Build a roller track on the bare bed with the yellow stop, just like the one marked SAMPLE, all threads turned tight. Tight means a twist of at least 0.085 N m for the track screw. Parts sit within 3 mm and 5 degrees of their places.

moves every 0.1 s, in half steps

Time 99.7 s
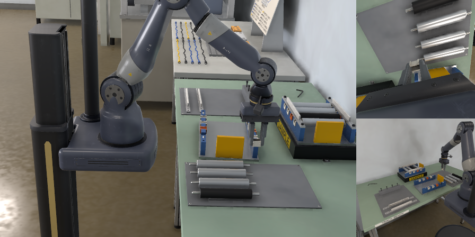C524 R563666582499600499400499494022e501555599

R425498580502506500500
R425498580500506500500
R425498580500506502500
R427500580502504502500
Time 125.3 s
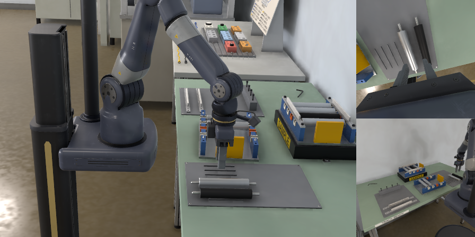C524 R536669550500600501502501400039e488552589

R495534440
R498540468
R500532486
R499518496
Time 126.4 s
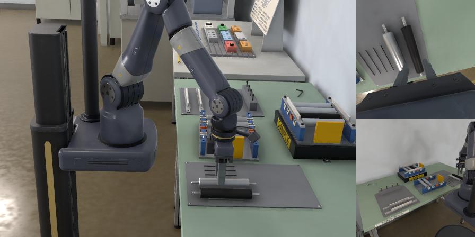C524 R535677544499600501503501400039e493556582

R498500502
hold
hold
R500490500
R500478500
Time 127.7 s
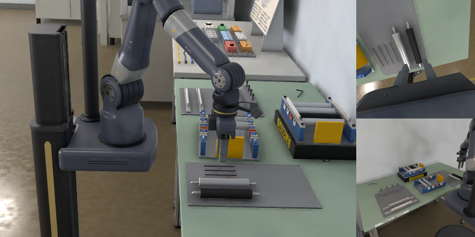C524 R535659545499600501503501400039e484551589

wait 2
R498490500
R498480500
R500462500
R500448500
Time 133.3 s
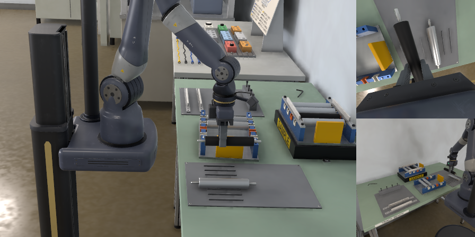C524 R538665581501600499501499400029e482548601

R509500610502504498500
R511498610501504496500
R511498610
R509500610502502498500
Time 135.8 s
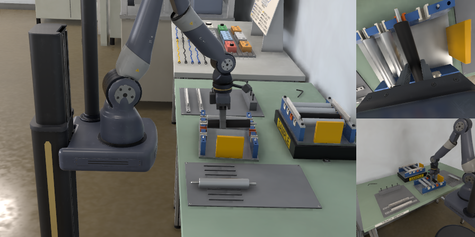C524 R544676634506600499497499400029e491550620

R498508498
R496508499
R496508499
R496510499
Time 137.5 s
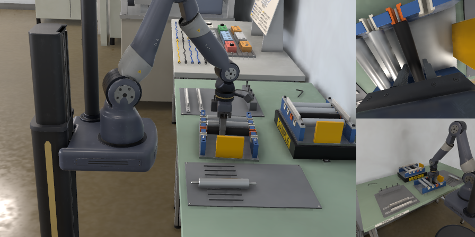C524 R544683634499600499496499400039e499554622

hold
R498486498
R498468498
R499446494
R497434484
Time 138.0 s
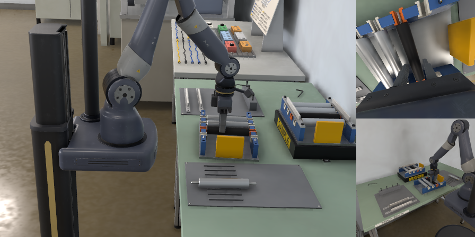C524 R544677633500600499496499400039e494552620

R495446458
R492468430500498502500
R489486406500496502500
R487496393
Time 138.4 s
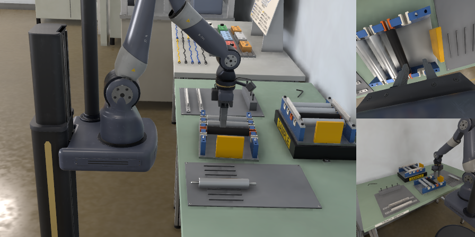C524 R542669620499600500498500400039e486548614

R486500387
R486500385498498500500
R486500385498496500500
R486500385498496500500
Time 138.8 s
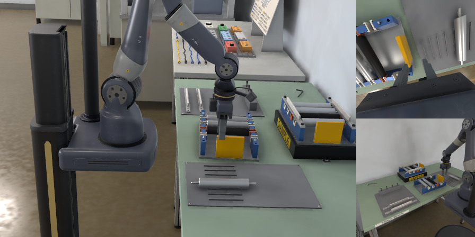C524 R539669596499600501500501400039e484548606

R486502387498496500500
R486502385
R486502385498498500500
R487504393498498498500
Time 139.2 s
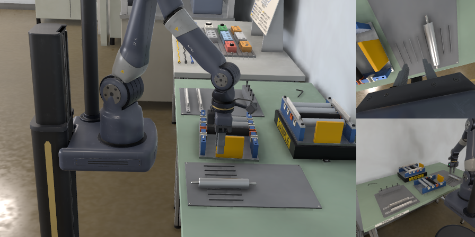C524 R536669572499600501502501400039e485549598

R489520417498498500500
R493534440498498500500
R496538468
R498532488
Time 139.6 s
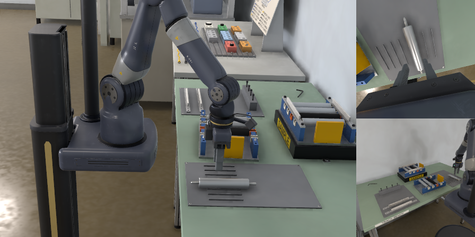C524 R535675558499600501503501400039e490552590

R498518498
R500506498
hold
hold
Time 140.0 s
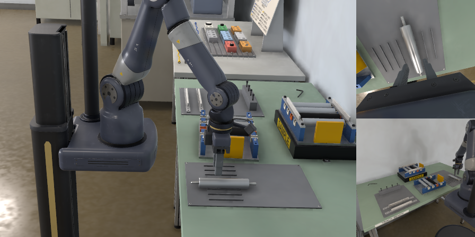C524 R534677558499600500503500400039e491553588

R500506502
R500516502
R500530500
R500540500
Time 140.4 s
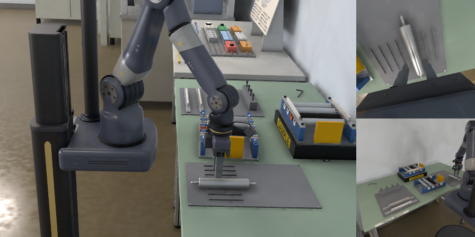C524 R535681558499600500503500400039e494554587

R498542500
R498538502
R498530500
R500520500
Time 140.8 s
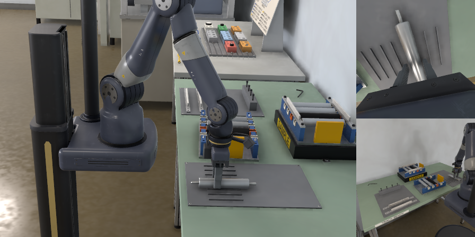C524 R534689558499600500503500400039e499558583

R500508500
hold
R498500500
R498500500500500500461
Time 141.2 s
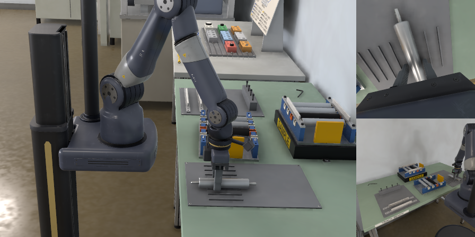C524 R535690558499600500503500400039e500559583

hold
hold
hold
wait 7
R498498502
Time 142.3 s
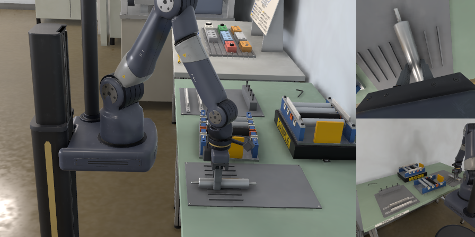C524 R534690558499600500503500400029e500559583

hold
hold
hold
R500486500
R500470500
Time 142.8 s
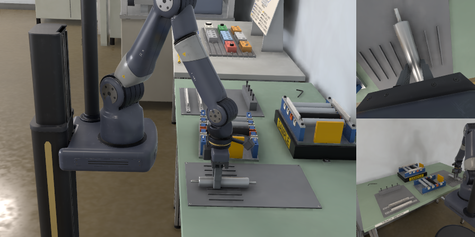C524 R534688558499600500503500400029e499558583

R500446502
R499422506
R502410524
R506414546500500498500
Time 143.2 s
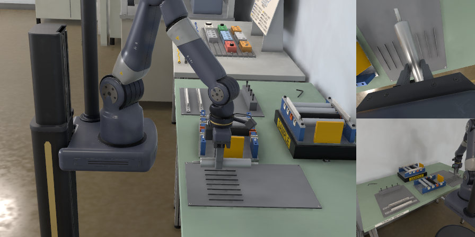C524 R535672562499600500503500400029e489552591

R509438572500502498500
R512462591502502498500
R514482601501502496500
R515494605501504496500
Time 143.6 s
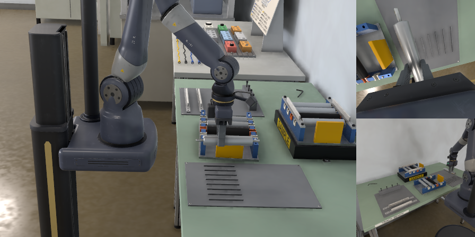C524 R538665581501600499501499400029e481547602

R513500607501504496500
R513500607501502496500
R515498607501502496500
R515500607503504495500
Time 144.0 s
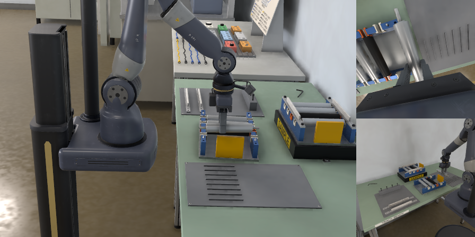C524 R541665605504600499499499400029e479547609

R514506599
R511514585502502498500
R509528561
R504538536502502498500
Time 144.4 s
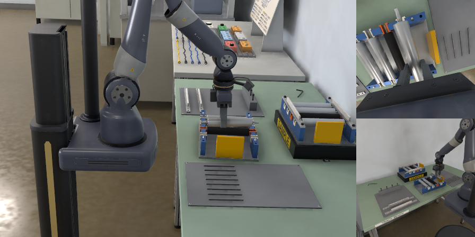C524 R543669620505600499497499400029e483548614

R503536516
R501528506
R500516500
hold
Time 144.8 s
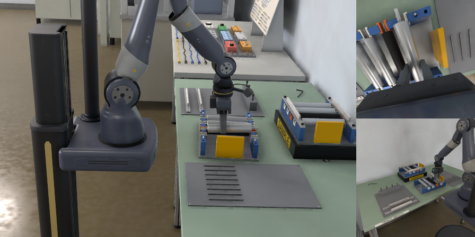C524 R543675622506600499497500400029e489549615

hold
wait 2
R499504496
R501508496
R499510496
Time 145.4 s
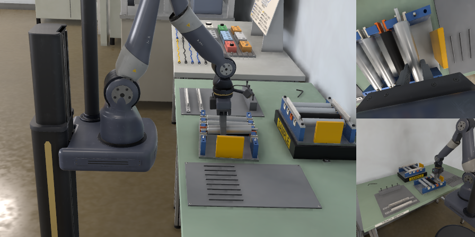C524 R544676621506600499497500400029e490550615

R500510498500500498500
R498508498
R496506499
R496508499500500500500
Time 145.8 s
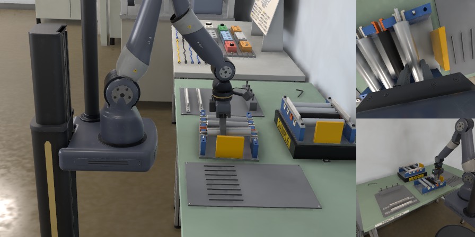C524 R543678621506600499497499400029e492550615

R498512500500500502500
R500514500501500506500
R502514500501500508500
R500514498499500508500
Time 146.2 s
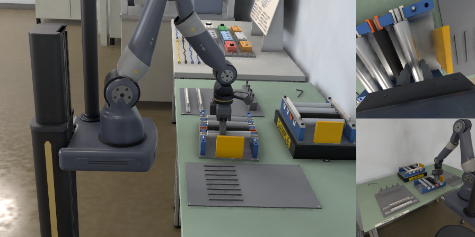C524 R543681621502600500497500400029e496552616

R500512498499500506500
R500506500
hold
hold
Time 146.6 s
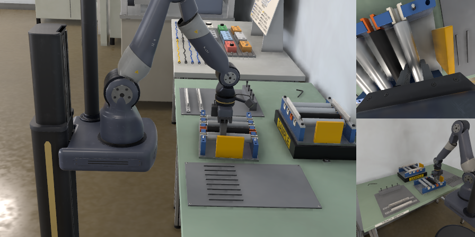C524 R543683621499600499497499400029e498553616

R500504500500500500510
hold
hold
hold
hold
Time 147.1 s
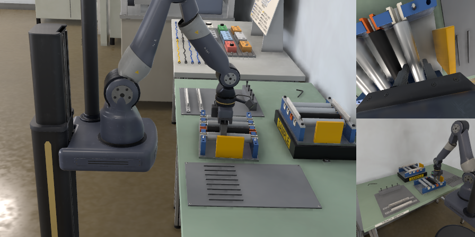C524 R543683621499600499497499400039e499554616

hold
R498490498
R498478498
R500458498
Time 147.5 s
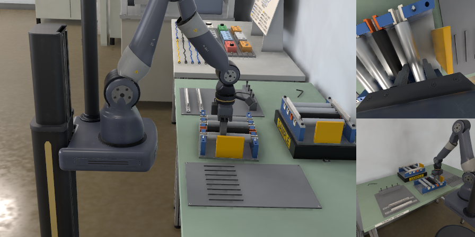C524 R543680621499600499497499400039e497552616

R500442498
R500434500
R498438500
R498452500
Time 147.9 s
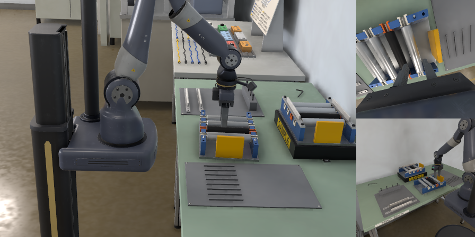C524 R543667621499600499496499400039e486548614

R500470498
R500488498
hold
hold
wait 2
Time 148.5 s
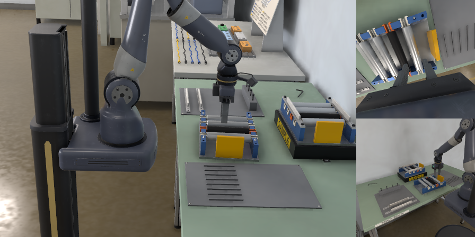C524 R543664621499600499496499400039e483548614

R500500498
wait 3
B500504500
B500514500
B500528500
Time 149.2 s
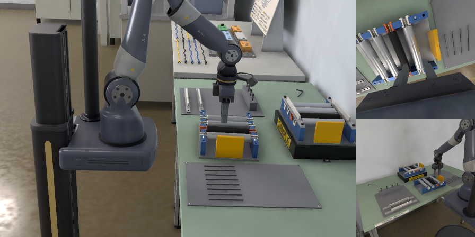C524 R543664623499600499496499400039e483548616

B500542500
B500552500
B500558499
B500559499
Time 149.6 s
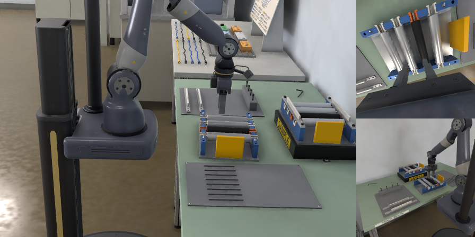C524 R543664644499600499496499400039e482548637

B500556500
B500549500
B500538500
B500524500
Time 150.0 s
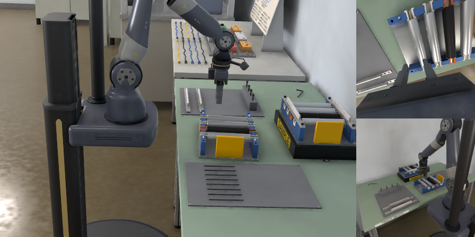C524 R542664666499600499496499400039e482548659

R499500494502500500500
hold
hold
hold
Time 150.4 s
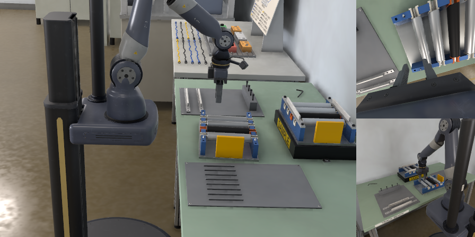C524 R542665668499600500496500400039e482548661

hold
hold
R498500500500498500481
R497500507500494500500
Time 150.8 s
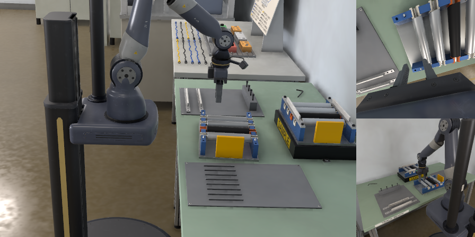C524 R542665668499600500497500400035e482548661

R497502515500486500500
R493504530500474500500
R488506545500460500500
R484508560500446500500
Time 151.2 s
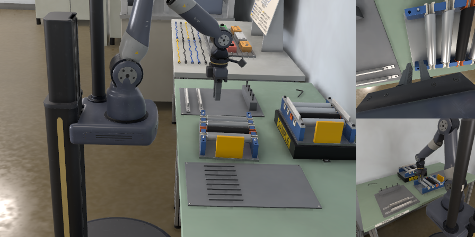C524 R540666674499600499516499401020e482548663

R482510570500438500500
R479512575502434500500
R479512577502432500500
R481510577500432500500
